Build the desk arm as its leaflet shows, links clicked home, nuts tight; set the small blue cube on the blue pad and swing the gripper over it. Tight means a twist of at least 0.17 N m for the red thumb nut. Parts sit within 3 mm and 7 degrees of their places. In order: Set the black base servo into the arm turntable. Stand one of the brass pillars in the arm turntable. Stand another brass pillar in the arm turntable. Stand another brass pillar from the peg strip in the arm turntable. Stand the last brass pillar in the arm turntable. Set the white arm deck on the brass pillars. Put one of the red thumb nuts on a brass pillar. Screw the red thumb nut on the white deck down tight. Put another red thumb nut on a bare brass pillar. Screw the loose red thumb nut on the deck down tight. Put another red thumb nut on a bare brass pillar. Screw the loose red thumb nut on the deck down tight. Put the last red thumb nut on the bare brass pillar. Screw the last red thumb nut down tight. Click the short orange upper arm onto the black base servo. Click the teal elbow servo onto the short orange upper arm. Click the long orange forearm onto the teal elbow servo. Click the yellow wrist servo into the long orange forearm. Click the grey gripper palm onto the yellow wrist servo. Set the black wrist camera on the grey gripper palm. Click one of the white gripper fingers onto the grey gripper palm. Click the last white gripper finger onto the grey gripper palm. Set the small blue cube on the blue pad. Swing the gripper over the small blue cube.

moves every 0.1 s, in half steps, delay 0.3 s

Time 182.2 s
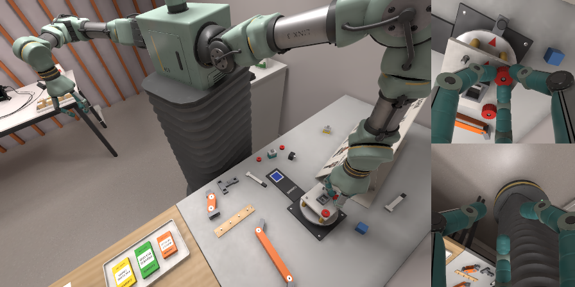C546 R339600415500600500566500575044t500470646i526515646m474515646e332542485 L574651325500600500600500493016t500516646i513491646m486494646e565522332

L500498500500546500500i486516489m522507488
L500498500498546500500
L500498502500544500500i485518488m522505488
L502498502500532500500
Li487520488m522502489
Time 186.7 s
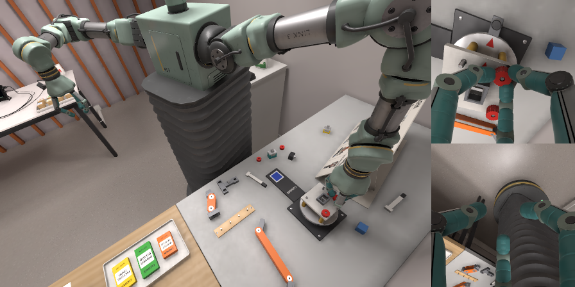C546 R339600415500600500566500575044t500470646i526515646m474515646e332542485 L574651325500600500599500485015t500515646i512489646m486496646e565522332

L501498504498504502500
hold
hold
L501498504500502500500t499486493m525499488
hold
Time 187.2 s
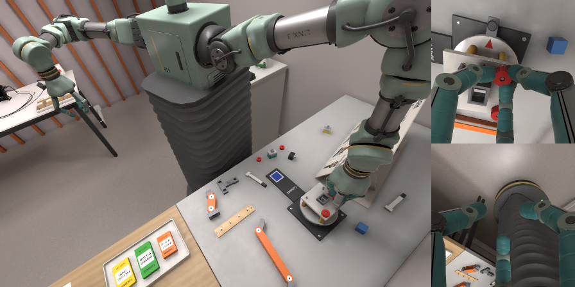C546 R339600415500600500566500575044t500470646i526515646m474515646e332542485 L574651325500600500597500477015t500515646i512489646m486496646e565522333

Lt499486493i489521489m525498488
L500498502500500500500t499489495i489513492m519502491
L501498504500490500500t500496499i497506498m507500498
L501498504500478500500t500501500i501500500m499500500
L501498504500470500500t500502500i502499500m498499500
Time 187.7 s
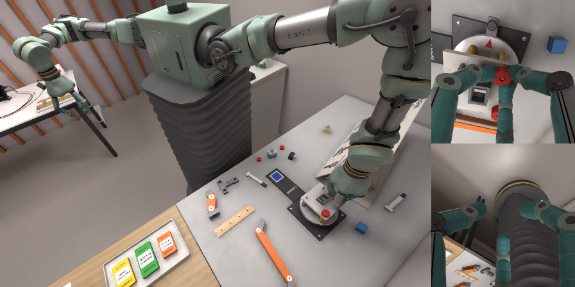C546 R339600415500600500566500575044t500470646i526515646m474515646e332542485 L574651325500600500597500477015t500515646i512489646m486496646e565522333

L500498502500468500500t500503500i503499500m498498500
L500496502500474500500t500503500i503499500m498498500
L500494502500480500500i501499500
hold
Lt500501500i501501500m498497500
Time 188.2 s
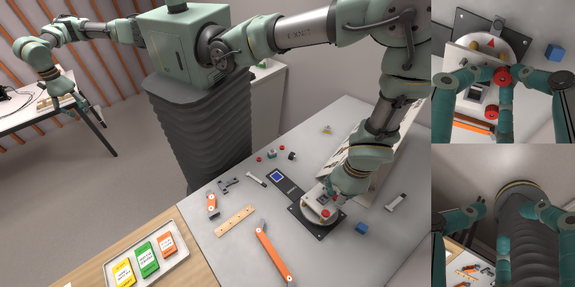C546 R339600415500600500566500575044t500470646i526515646m474515646e332542485 L574651325500600500600500497022t500519646i515487646m483494646e565522332

Lt500501500i502502500m499496500
Lt500502500i503502500
hold
L500494502m500499500
L500478502
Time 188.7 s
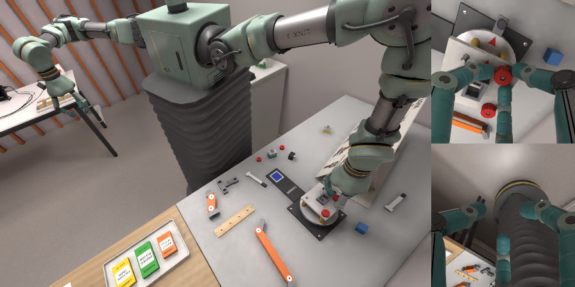C546 R339600415500600500566500575044t500470646i526515646m474515646e332542485 L574650325500600500600500501026t500521646i518489646m481490646e565522332

L497460507
L483452531
L464462561
L443484591
L432504609
L430514612
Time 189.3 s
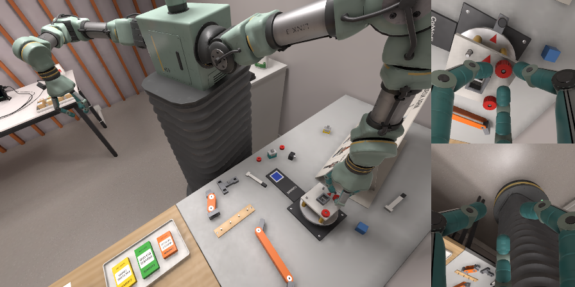C546 R339600415500600500566500575044t500470646i526515646m474515646e332542485 L572644327500600500600500501027t500522646i519489646m481490646e564515335

L436516600m500499500
L448512578
L463510557e531528527
L479504534e517520517
Le510508510
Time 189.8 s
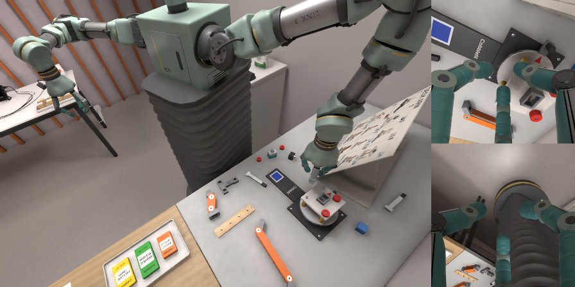C546 R339600415500600500566500575044t500470646i526515646m474515646e332542485 L558646349500600499600500501027t500522646i519489646m481489646e575519348

hold
hold
hold
hold
hold
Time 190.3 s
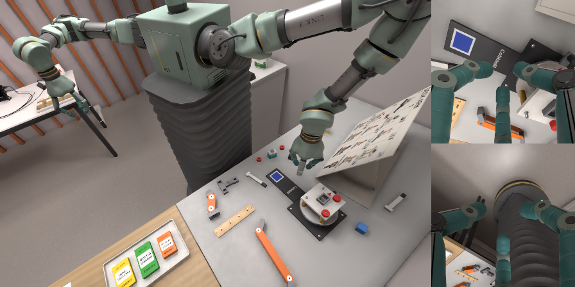C546 R339600415500600500566500575044t500470646i526515646m474515646e332542485 L554647354500600500600500501028t500522646i519489646m481489646e578522351

L500500502
hold
L502500502
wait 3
B500499504
B500497515
B500494532
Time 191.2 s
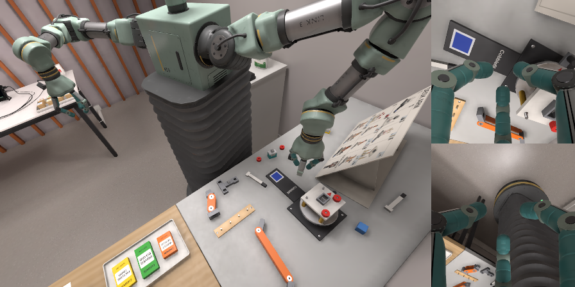C546 R339600415500600500566500575044t500470646i526515646m474515646e332542485 L555647354500600500600500501028t500522646i519489646m481489646e578522351

B500491548
B500489561
B500487569
L498498502 B500486572
B500487570
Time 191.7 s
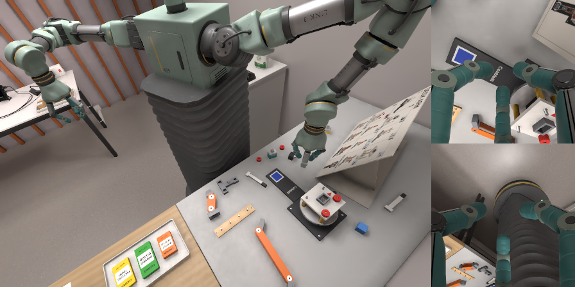C546 R340600401500600500556500583044t500470646i526515646m474515646e324542470 L562647368500600500599500514028t500522646i519489646m481489646e585522368

B500488563
B500490553
B500493538
B500497521
B500499509
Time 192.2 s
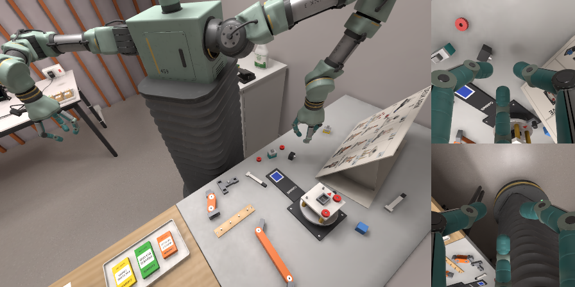C546 R346600377500600500536500593044t500470646i526515646m474515646e315542440 L569647395500600500593500536028t500522646i519489646m481489646e592522401

B500499510
B500498520
B499497531
B499496541
B500496551
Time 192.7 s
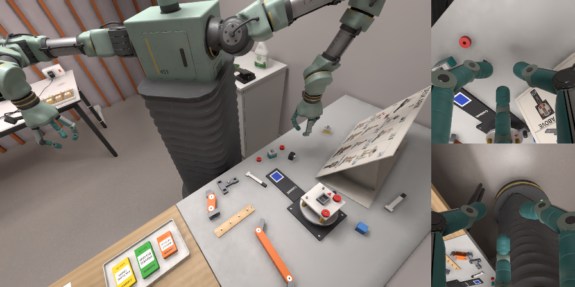C546 R349600370500600500529500596044t500470646i526515646m474515646e314542431 L571647403500600500591500542028t500522646i519489646m481489646e593522410

B500495560
B500494567
B500494573
B500493578
B499493582
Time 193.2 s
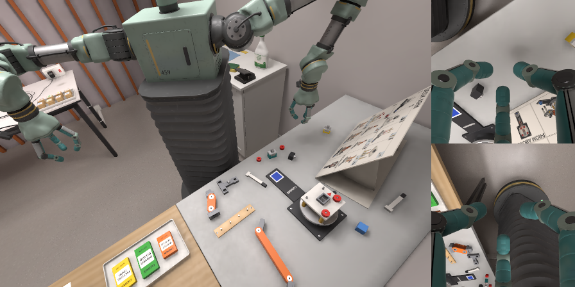C546 R362600351500600500511500599044t500470646i526515646m474515646e316542404 L573647426500600500581500559028t500522646i519489646m481489646e594522437

B499493584
B500493584
B500492583
B500493581
B500493578
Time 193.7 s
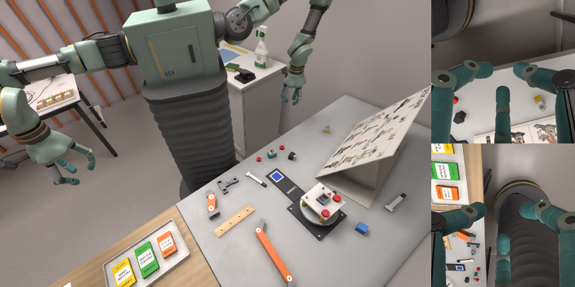C546 R389600329500600500482500598044t500470646i526515646m474515646e329542366 L569647461500600500561500579028t500522646i519489646m481489646e586522477

B500494573
B500494566
B500495558
B499496550
B499497541
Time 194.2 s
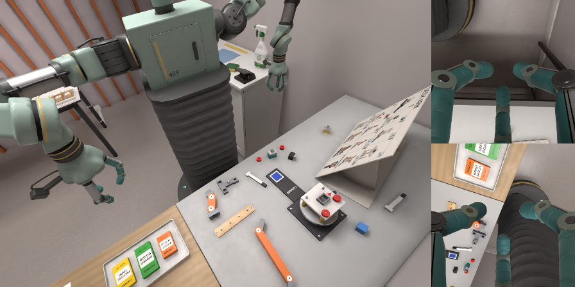C546 R418600314500600500456500590044t500470646i526515646m474515646e351542335 L557647490500600500537500593028t500522646i519489646m481489646e568522511

B500497530
B500498520
hold
hold
hold
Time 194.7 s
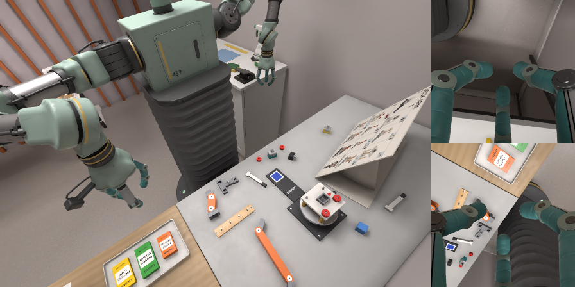C546 R434600311500600500444500583044t500470646i526515646m474515646e364542322 L547647504500600500524500597028t500522646i519489646m481489646e556522526

hold
L507500483t500503500i503498500m497498500
L518502460
L532506427500498500500t500503500
L543508405
L553510383
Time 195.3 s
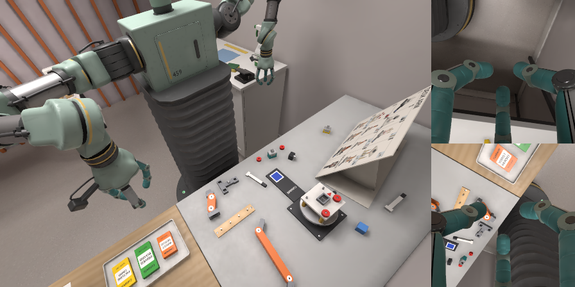C546 R434600311500600500444500583044t500470646i526515646m474515646e365542322 L548647503500600500524500597031t500524646i520488646m480488646e558523525

L555512373500498500500
L550512364500496500500
L538512357
L524512354498496498500
L511514350498496498500
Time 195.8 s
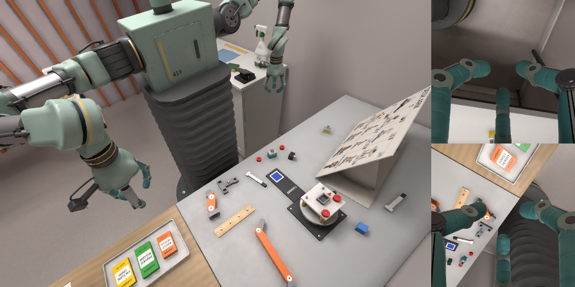C546 R434600311500600500444500583044t500470646i526515646m474515646e365542322 L559650480500600501523499597035t500526646i522487646m478487646e569533516

L495514351498496498500
L482514351500496500500e529662422
L469514355500496500500e523654401
L457514357
L442514362500496498500
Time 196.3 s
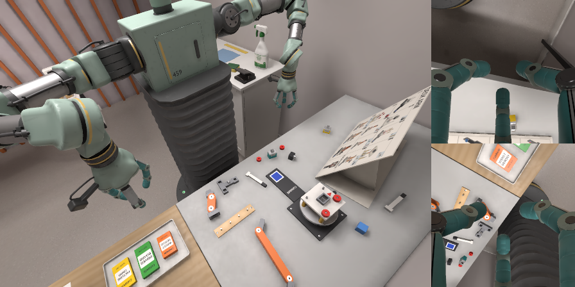C546 R434600311500600500444500583044t500470646i526515646m474515646e364542322 L563653448500600500520500598035t500526646i522487646m478487646e577563506

L431514368
L418514376500496498500
L405514384
L393514395500496500500
L388512404
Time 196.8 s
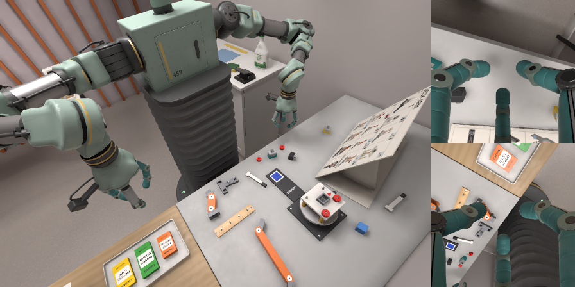C546 R434600311500600500444500583044t500470646i526515646m474515646e364542322 L552657418500600500517500599035t500526646i522487646m478487646e580590479

L392510417
L402508428498498500500
L423506444e458532410
L444504459498498500500e464524435
L468502479e477514463
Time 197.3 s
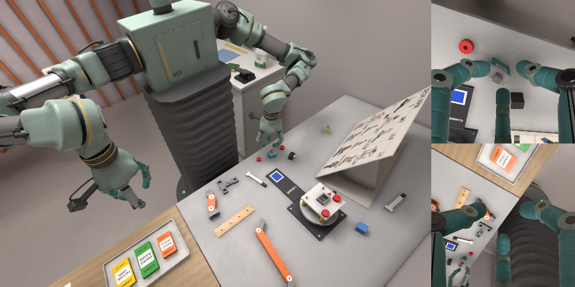C546 R434600311500600500444500583044t500470646i526515646m474515646e364542322 L530660395500600500515500599035t500526646i522487646m478487646e573604448

Le489506484
hold
L501498504500500500500
hold
hold
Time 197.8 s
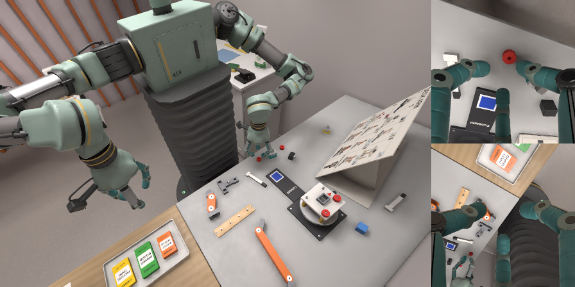C546 R434600311500600500444500583044t500470646i526515646m474515646e364542322 L521661388500600500514500599035t500526646i522487646m478487646e568607440

hold
hold
hold
L502496502
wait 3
L503518508
L508538513
L509554515
L508556513
